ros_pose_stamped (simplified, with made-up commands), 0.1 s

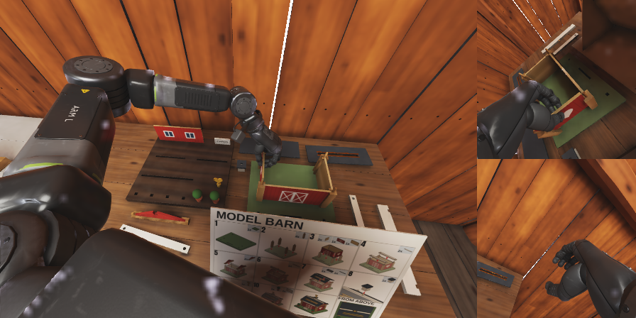R 409 -371 1290, 49 9 -87, 85 15 50, 40, tips 15 20 124, 21 74 125, 4 74 125, -12 75 122, -27 77 109. L 434 92 943, -7 10 -99, -16 98 11, 1, tips 17 -40 124, 22 -57 123, 4 -55 121, -10 -40 66, -22 -39 60. Base. Head 22 51. Camera 66 27 1429, 57 24 -79, 38 -93 -1
right_pose: {position: {x: 0.4091, y: -0.3711, z: 1.2900}, orientation: {x: 0.621, y: 0.740, z: 0.200, w: 0.166}}
right_gripper: {position: 0.0397}
right_thumb: {thumb_x: 0.0152, thumb_y: 0.0195, thumb_z: 0.1241}
right_index: {index_x: 0.0210, index_y: 0.0739, index_z: 0.1249}
right_middle: {middle_x: 0.0041, middle_y: 0.0745, middle_z: 0.1251}
right_ring: {ring_x: -0.0124, ring_y: 0.0748, ring_z: 0.1218}
right_little: {little_x: -0.0273, little_y: 0.0773, little_z: 0.1091}
left_pose: {position: {x: 0.4337, y: 0.0916, z: 0.9434}, orientation: {x: 0.082, y: -0.995, z: -0.052, w: 0.033}}
left_gripper: {position: 0.0006}
left_thumb: {thumb_x: 0.0173, thumb_y: -0.0405, thumb_z: 0.1240}
left_index: {index_x: 0.0222, index_y: -0.0569, index_z: 0.1233}
left_middle: {middle_x: 0.0041, middle_y: -0.0552, middle_z: 0.1211}
left_ring: {ring_x: -0.0101, ring_y: -0.0402, ring_z: 0.0663}
left_little: {little_x: -0.0217, little_y: -0.0393, little_z: 0.0600}
base: {forward: 0.0000, left: 0.0000, turn_left: 0.000}
head: {pan: 0.388, tilt: 0.895}

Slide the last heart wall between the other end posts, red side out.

right_pose: {position: {x: 0.4092, y: -0.3712, z: 1.2903}, orientation: {x: 0.620, y: 0.740, z: 0.200, w: 0.166}}
right_thumb: {thumb_x: 0.0152, thumb_y: 0.0196, thumb_z: 0.1241}
right_index: {index_x: 0.0209, index_y: 0.0733, index_z: 0.1251}
right_middle: {middle_x: 0.0041, middle_y: 0.0746, middle_z: 0.1252}
right_ring: {ring_x: -0.0124, ring_y: 0.0745, ring_z: 0.1217}
right_little: {little_x: -0.0273, little_y: 0.0772, little_z: 0.1091}
left_pose: {position: {x: 0.4338, y: 0.0915, z: 0.9206}, orientation: {x: 0.082, y: -0.995, z: -0.052, w: 0.032}}
left_gripper: {position: 0.0000}
left_thumb: {thumb_x: 0.0183, thumb_y: -0.0569, thumb_z: 0.1176}
left_index: {index_x: 0.0209, index_y: -0.0496, index_z: 0.1204}
left_middle: {middle_x: 0.0045, middle_y: -0.0487, middle_z: 0.1176}
left_ring: {ring_x: -0.0101, ring_y: -0.0403, ring_z: 0.0667}
left_little: {little_x: -0.0215, little_y: -0.0393, little_z: 0.0601}
head: {pan: 0.387, tilt: 0.893}
